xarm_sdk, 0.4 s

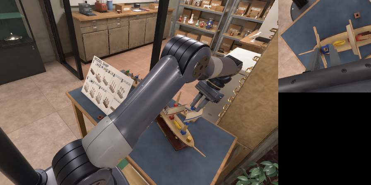R 583 -57 1048, -37 17 -91, 39 92 2, 23. Base. Camera 20 -192 1506, 59 52 -62, 70 -71 8
arm.set_servo_cartesian([583.3, -56.7, 1048.2, 178.9, -23.9, 157.7])
arm.set_gripper_position(176)
base.move(0.0, 0.0, 0.0)

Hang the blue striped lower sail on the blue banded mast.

arm.set_servo_cartesian([582.3, -57.2, 1033.4, 178.9, -23.9, 157.7])
arm.set_gripper_position(0)
base.move(0.1, 0.0, 0.0)
